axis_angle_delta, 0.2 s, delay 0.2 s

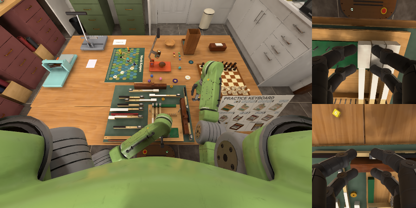R 475 -280 933, 0 0 -100, -100 0 0, 21, tips 18 -18 146, 18 18 147, -18 18 147, -18 -18 147. L 228 -30 863, 2 0 -100, -1 100 0, 21, tips 18 18 145, 18 -19 146, -18 -20 146, -18 19 146. Base. Head 0 63. Camera 95 -1 1565, 45 0 -89, 0 -100 0

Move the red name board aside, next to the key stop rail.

right position: 0.0 0.0 0.0; rotation: -0.47 -0.88 0.02 0.1; gripper: 2.1; thumb: 0.0 0.0 0.0; index: 0.0 0.0 0.0; middle: 0.0 0.0 0.0; ring: 0.0 0.0 0.0
left position: 0.0 0.0 0.4; rotation: 0.58 0.68 -0.46 0.1; gripper: 2.3; thumb: 0.0 0.1 0.1; index: 0.0 -0.2 0.1; middle: 0.0 -0.1 0.1; ring: 0.0 0.1 0.1
head: 0.0 -0.2
